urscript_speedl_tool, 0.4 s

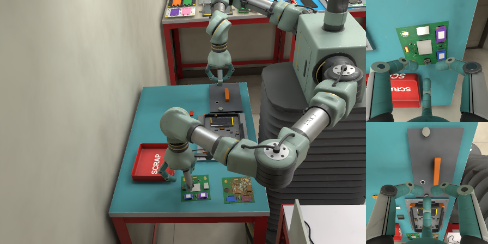R 89 730 1173, 0 100 0, 84 0 -55, 17, tips 0 -16 133, 14 9 133, -14 9 132. L -69 789 703, -1 100 0, 40 1 -92, 38, tips 0 27 133, 24 -14 133, -23 -14 133. Base. Camera 825, -5 62 78, 100 9 0

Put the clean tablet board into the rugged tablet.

speedl(in_tool([0.000, 0.000, 0.000, 0.00, 0.00, 0.00]), a=5) # right
rq_move(225) # right
set_thumb([0.000, 0.000, 0.000]) # right
set_index([0.000, 0.000, 0.000]) # right
set_middle([0.000, 0.000, 0.000]) # right
speedl(in_tool([0.064, 0.016, -0.022, 0.00, 0.01, 1.52]), a=5) # left
rq_move(186) # left
set_thumb([0.000, 0.000, 0.000]) # left
set_index([0.000, 0.000, 0.000]) # left
set_middle([0.000, 0.000, 0.000]) # left
set_base([0.000, 0.000, 0.000])
